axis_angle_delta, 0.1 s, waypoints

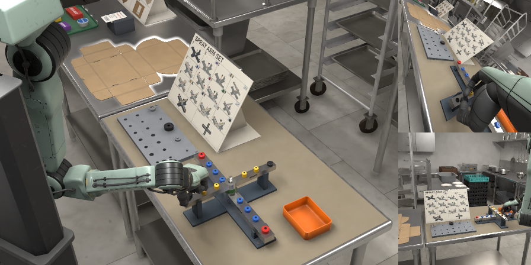R 309 -229 114, 8 0 -100, 99 10 8, 4, tips 22 39 129, 25 72 131, 8 54 76, -14 51 67. Base. Camera -636 -864 1265, 66 42 -62, 50 -86 -4

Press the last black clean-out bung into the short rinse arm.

position: 0.1 0.1 0.0; rotation: -0.06 1.00 -0.02 0.4; gripper: 0.0; thumb: 0.2 1.4 -0.7; index: 0.2 -1.4 -0.7; middle: 0.0 0.0 0.0; ring: 0.0 -0.1 0.1
base: 0.0 0.0 0.0
